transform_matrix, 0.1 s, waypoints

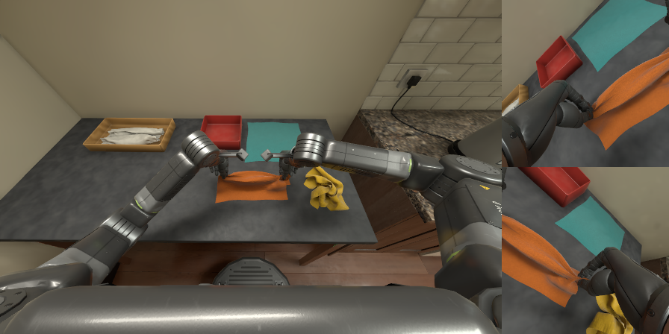R 421 -122 80, -16 0 -99, 99 6 -16, 0, tips 15 38 125, 22 51 126, 8 53 127, -13 47 122, -27 49 110. L 424 101 80, -16 0 -99, -98 8 16, 0, tips 16 -39 125, 22 -49 125, 8 -51 126, -13 -47 122, -28 -49 109. Base. Head 0 53. Camera 68 0 594, 60 0 -80, 0 -100 0
right matrix: -0.064 0.985 -0.158 0.421 0.998 0.065 -0.001 -0.122 0.009 -0.158 -0.987 0.080; gripper: 0.000; thumb: 0.015 0.038 0.125; index: 0.022 0.051 0.126; middle: 0.008 0.053 0.127; ring: -0.013 0.047 0.122; little: -0.027 0.049 0.110
left matrix: -0.077 -0.984 -0.159 0.424 -0.997 0.078 0.000 0.101 0.012 0.158 -0.987 0.080; gripper: 0.000; thumb: 0.016 -0.039 0.125; index: 0.022 -0.049 0.125; middle: 0.008 -0.051 0.126; ring: -0.013 -0.047 0.122; little: -0.028 -0.049 0.109
base: 0.000 0.000 0.000
head: 0.000 0.918

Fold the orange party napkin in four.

right matrix: -0.063 0.974 -0.218 0.449 0.998 0.064 -0.001 -0.123 0.013 -0.218 -0.976 0.054; gripper: 0.001; thumb: 0.019 0.075 0.106; index: 0.018 0.028 0.115; middle: 0.005 0.040 0.120
left matrix: -0.076 -0.984 -0.164 0.451 -0.997 0.077 0.001 0.101 0.012 0.163 -0.986 0.054; thumb: 0.019 -0.077 0.106; index: 0.018 -0.029 0.115; middle: 0.005 -0.039 0.120; little: -0.028 -0.050 0.109
